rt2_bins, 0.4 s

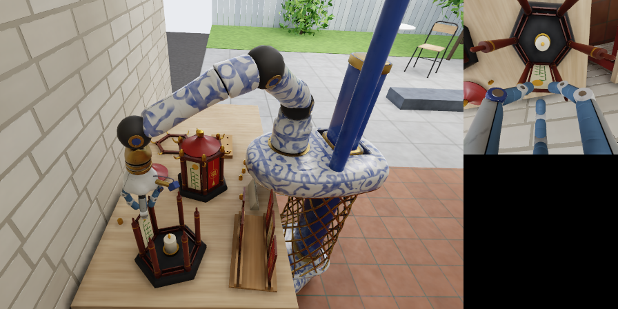R 573 251 198, 8 -4 -100, 79 62 4, 29, tips 0 -22 147, 19 11 146, -19 11 147. Base. Camera 439 778 765, -16 -79 -60, -98 17 4

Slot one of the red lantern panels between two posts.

0 77 138 147 130 133 136 204 128 128 128 128 128 128 128 128 128 128 128 128
